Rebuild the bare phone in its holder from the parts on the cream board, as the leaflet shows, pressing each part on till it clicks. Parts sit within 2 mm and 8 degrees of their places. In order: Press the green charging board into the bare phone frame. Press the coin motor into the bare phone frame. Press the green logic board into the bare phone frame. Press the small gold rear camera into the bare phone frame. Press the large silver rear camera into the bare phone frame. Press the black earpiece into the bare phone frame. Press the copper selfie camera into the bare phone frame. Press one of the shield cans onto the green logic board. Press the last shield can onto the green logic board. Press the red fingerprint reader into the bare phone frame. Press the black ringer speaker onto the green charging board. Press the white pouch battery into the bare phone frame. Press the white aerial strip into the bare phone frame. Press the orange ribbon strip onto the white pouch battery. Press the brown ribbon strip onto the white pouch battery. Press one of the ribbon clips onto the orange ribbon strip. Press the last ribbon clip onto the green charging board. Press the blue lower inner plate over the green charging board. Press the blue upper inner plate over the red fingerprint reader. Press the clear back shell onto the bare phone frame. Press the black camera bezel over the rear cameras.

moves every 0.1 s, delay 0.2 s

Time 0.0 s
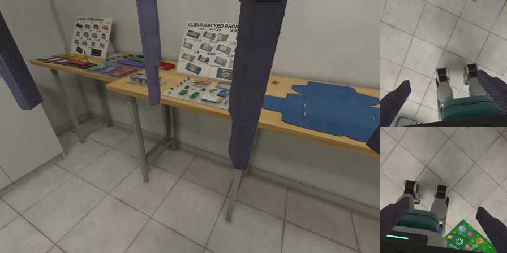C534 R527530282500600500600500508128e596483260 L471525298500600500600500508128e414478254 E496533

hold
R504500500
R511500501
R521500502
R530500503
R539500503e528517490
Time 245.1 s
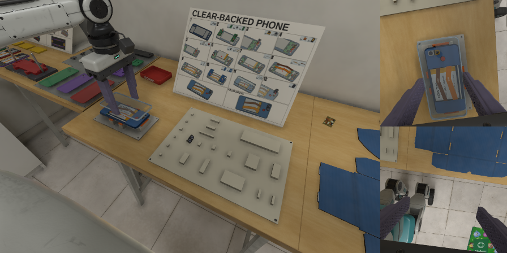C546 R591526240500600500588500453128e611494177 L446596363500600500452500412074e392531311 E528546

L500507501
hold
L500500500
hold
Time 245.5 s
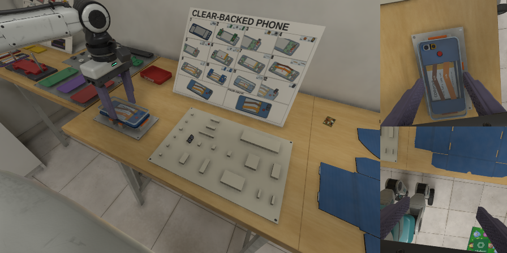C546 R591526240500600500588500453128e611494177 L445599363500600500452500412074e391531310 E528546

L500500500
L500504500
L500507500
L500507500500499500500
L500506500
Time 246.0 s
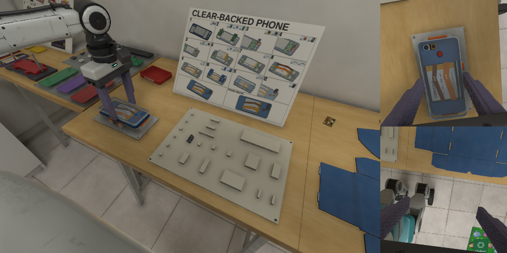C546 R591526240500600500588500453128e611494177 L445601363500600500452500412074e391532310 E528546

L500506500
L500508500
L500511500
L500515500
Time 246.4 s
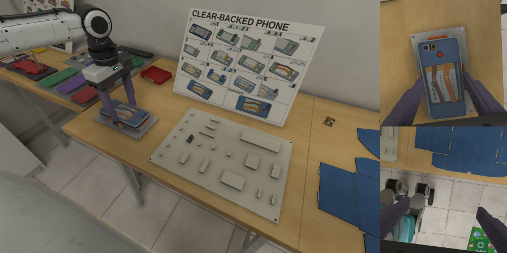C546 R591526240500600500588500453128e611494177 L445602363500600499453499412074e392532311 E528546

L500515500
L500514500
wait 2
L500508500
L500503500
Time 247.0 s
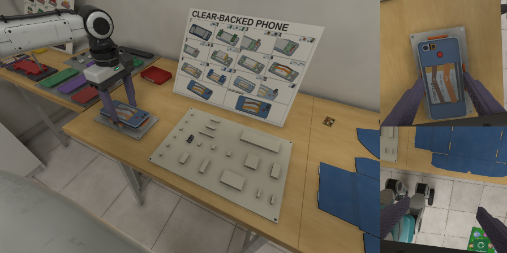C546 R591526240500600500588500453128e611494177 L445602364499600499453499412074e392532312 E528546

L499501499
L498501499
hold
L498500499
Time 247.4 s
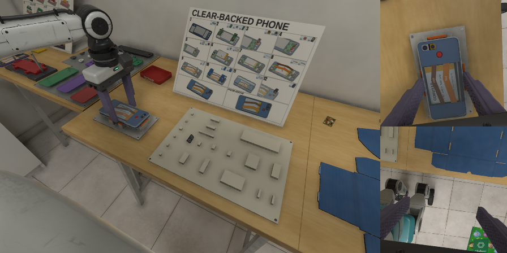C546 R591526240500600500588500453128e611494177 L444602363500600500453500412074e391532310 E528546

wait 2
L500501500
L501501500
L501504501
L501506500
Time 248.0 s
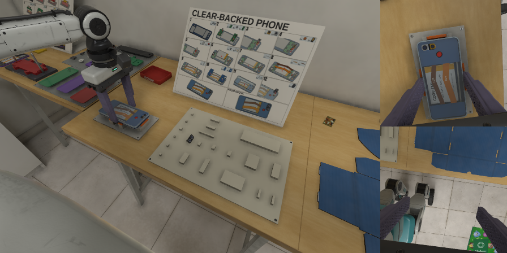C546 R591526240500600500588500453128e611494177 L444602363500600500453500412074e391533310 E528546

L500509500
L500512500
L500512500
hold
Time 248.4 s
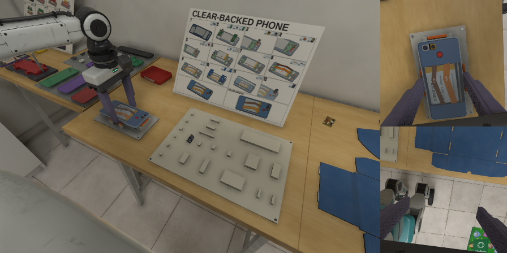C546 R591526240500600500588500453128e611494177 L444603364501600501453501412074e391533311 E528546

hold
L500506500
L500502500499500501510
L500501500499500501506
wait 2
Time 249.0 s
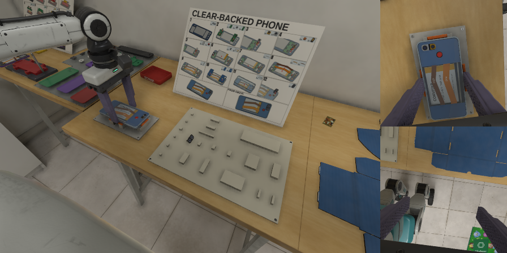C546 R591526240500600500588500453128e611494177 L444603363500600501453501412074e391533310 E528546

hold
hold
hold
hold
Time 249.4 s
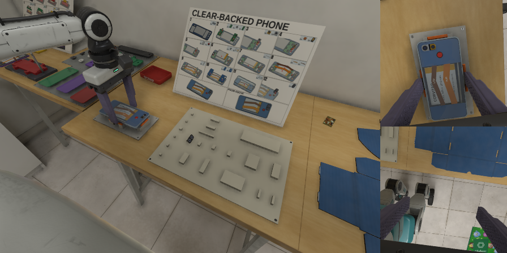C546 R591526240500600500588500453128e611494177 L444603363500600500453500412080e391533310 E528546

hold
L500493500
L501485500501500502500
L508478497504500507500
L517476493506500512462e516486512
L529481488507500514500e528481519
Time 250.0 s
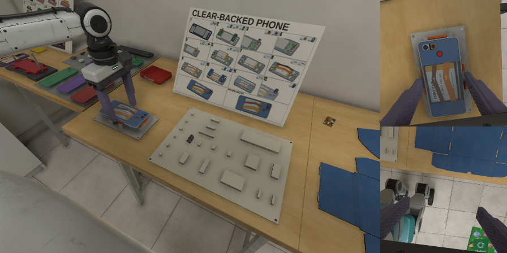C546 R591526240500600500588500453128e611494177 L445599363497600501453500411080e393531311 E528546

L539488483507500515500
L544495481507500515500
L546499480507499514500
L546501480507499513500e563488521
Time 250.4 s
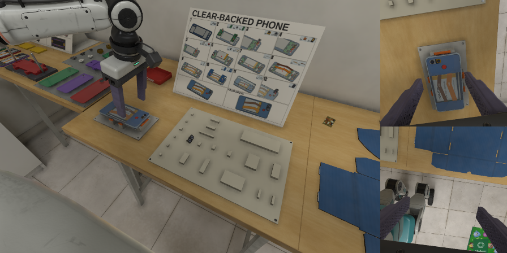C546 R591526240500600500588500453128e611494177 L459591357476596512453500412061e409524321 E528546

L546501480507500513500e572481514
L545500480507500513500e577476505
L545500480507500514500e580481497
L545504480507500513500e582489489
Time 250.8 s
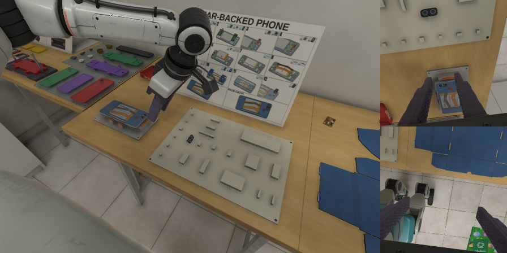C546 R591526240500600500588500453128e611494177 L479592348456587522454500411042e440516328 E528546

L542509481507500513500e577501484
L533516486507500513500e566515483
L522523491507500513500
L511522496504500508500
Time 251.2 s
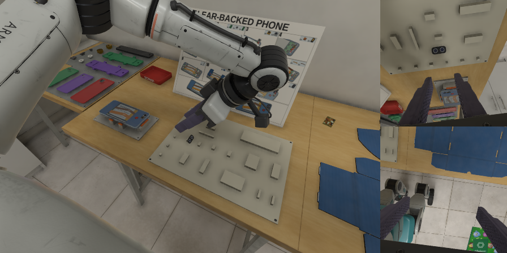C546 R591526240500600500588500453128e611494177 L497594340439573531455500411042e473517322 E528546

L503517499502501503500
L500510500
hold
L500500500500500500500
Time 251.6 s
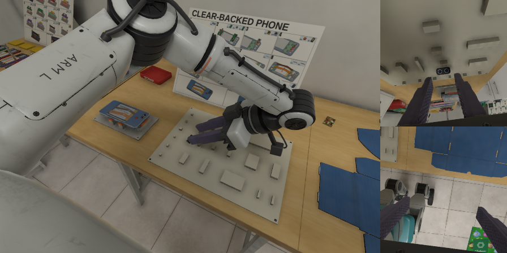C546 R591526240500600500588500453128e611494177 L502603338431564535455500411042e482524319 E528546

hold
hold
L497503502
L493507504
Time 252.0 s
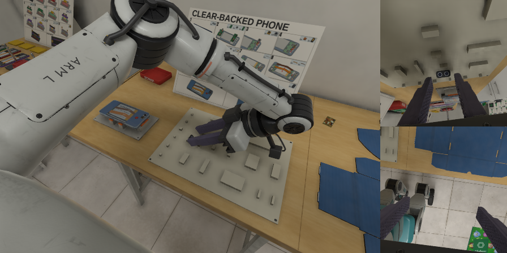C546 R591526240500600500588500453128e611494177 L502603338431564535455500411042e482524319 E528546

L492508504
L493506504
L495504502
L497503501
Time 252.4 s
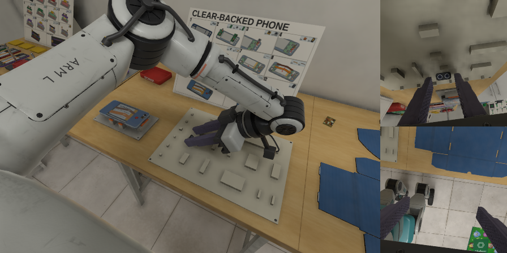C546 R591526240500600500588500453128e611494177 L499606340431564535455500411042e480525320 E528546

hold
hold
L500500500500500500485
hold
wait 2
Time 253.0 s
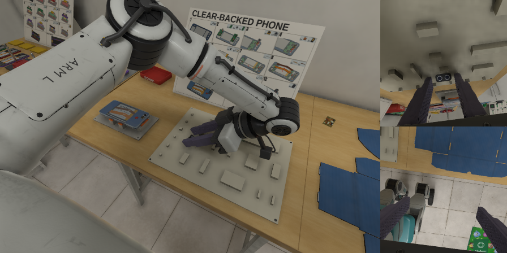C546 R591526240500600500588500453128e611494177 L498606340431564535455500411042e480525321 E528546

hold
hold
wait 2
L500494500499500499500
L500488500499500497500
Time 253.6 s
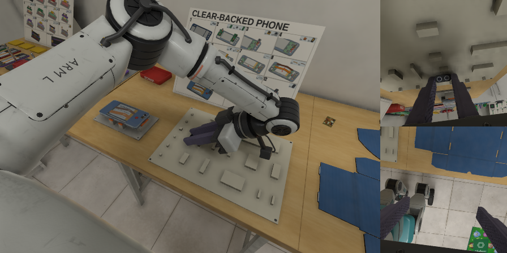C546 R591526240500600500588500453128e611494177 L498606340431564535455500411029e480525321 E528546

L498481501496500493500
L495476503494500489500
L486475507493500486500e452473510
L476477512492500486500e442476509
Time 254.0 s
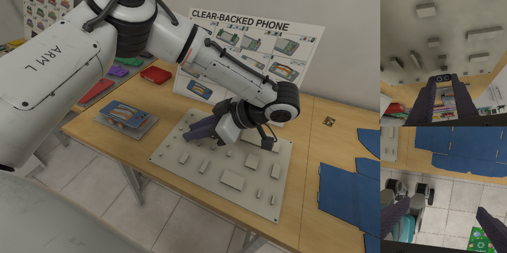C546 R591526240500600500588500453128e611494177 L497600341436570532455500411029e475521322 E528546

L469485516492500486500e435485507
L465493518493500486500
L462497519493500487500
L462499520492500487500
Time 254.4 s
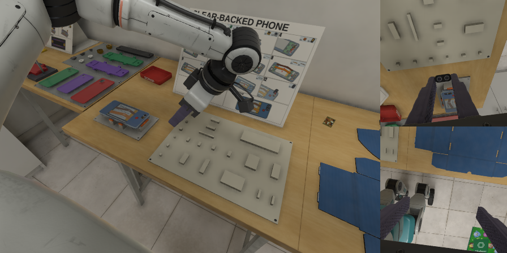C546 R591526240500600500588500453128e611494177 L484592347456587523454500411029e442511326 E528546

L463501520492500486500
L464503519493500486500
L468506516494500487500e452514484
L474509513493500487500e462514485
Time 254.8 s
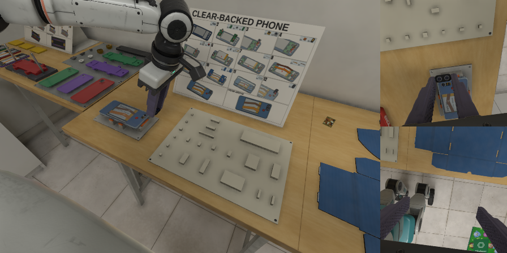C546 R591526240500600500588500453128e611494177 L470592355473596513454499411029e420515324 E528546

L484511509493501487500e470515487
L492513504494501487500e480514491
L497510501496500491500
L499506500
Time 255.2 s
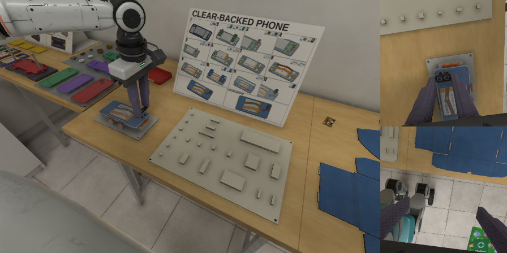C546 R591526240500600500588500453128e611494177 L460597360496600502453500412029e401523316 E528546

L500502500500500499500
hold
L500500500
hold
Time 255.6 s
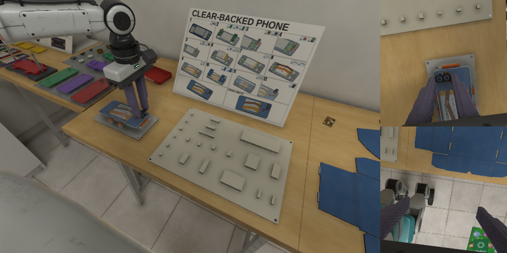C546 R591526240500600500588500453128e611494177 L460598360500600501453501412029e399524316 E528546

hold
L500503500499500500500
L500506500
L500507500
L500506500500499500500
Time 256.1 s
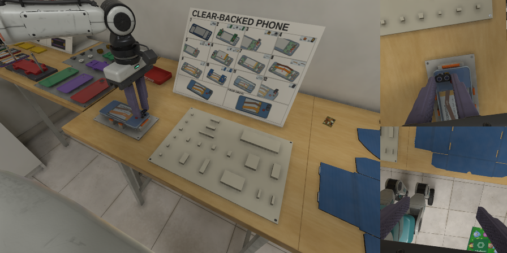C546 R591526240500600500588500453128e611494177 L460600360500600500453500412029e400525316 E528546

L500504500
L500503500500500500506
hold
hold
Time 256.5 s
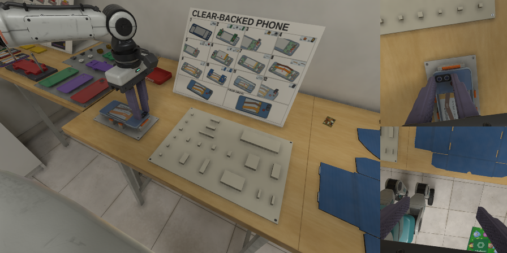C546 R591526240500600500588500453128e611494177 L460601360500600500454500411029e400525316 E528546

hold
hold
hold
hold
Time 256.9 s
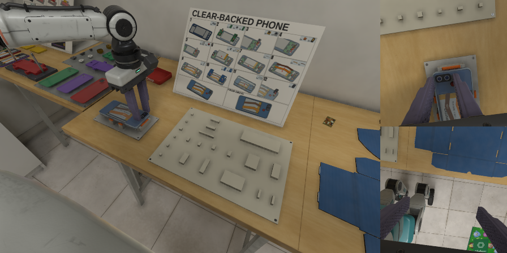C546 R591526240500600500588500453128e611494177 L460602360500600500453500412035e400525316 E528546

hold
L500497500
L501494500
L504494498
L506497496
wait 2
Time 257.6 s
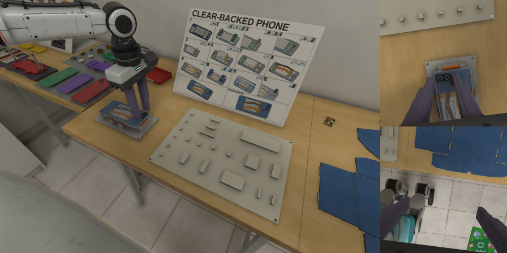C546 R591526240500600500588500453128e611494177 L461600359500600500453500412035e400525316 E528546

hold
L500500500500500500465
hold
hold
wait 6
